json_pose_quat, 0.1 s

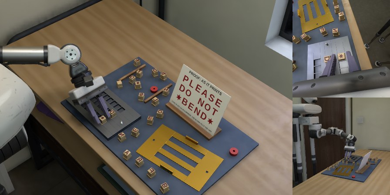R 579 -1 41, -15 -63 -76, -98 21 2, 30. Base. Camera -46 -636 1036, 56 41 -72, 59 -81 0
{"arm": {"position": [0.579, -0.001, 0.041], "rotation": [0.272, 0.593, -0.728, 0.211], "gripper": 0.030}, "base": [0.000, 0.000, 0.000]}

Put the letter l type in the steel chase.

{"arm": {"position": [0.579, -0.001, 0.054]}}
